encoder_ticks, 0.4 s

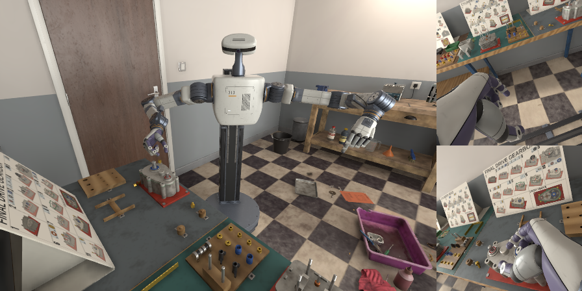R joints 124 120 -136 134 25 -30 122, 457 -391 991, 69 58 -43, 64 -77 -3, 13, tips 15 27 124, 15 67 126, 6 43 74, -10 40 66, -22 39 59. L joints 74 73 -63 85 116 -75 -24, 531 380 1025, -19 -24 -95, -77 64 -1, 41, tips 15 -8 124, 15 -85 126, 7 -44 74, -10 -40 66, -22 -39 60. Torso joints 668. Base. Camera 1264 -223 1379, -91 9 -41, 9 100 1
3456,3410,498,3577,2328,1711,3437,13,15,27,124,15,67,126,6,43,74,-10,40,66,-22,39,59,2888,2874,1333,3016,3368,1193,1773,41,15,-8,124,15,-85,126,7,-44,74,-10,-40,66,-22,-39,60,668,0,0,2048

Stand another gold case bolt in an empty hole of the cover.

3528,3057,413,3584,2305,1369,3709,13,15,26,124,15,67,125,6,43,74,-10,40,66,-21,39,60,2888,2873,1333,3014,3368,1193,1772,41,15,-9,124,15,-85,126,7,-44,75,-10,-40,66,-21,-39,60,669,0,0,2048
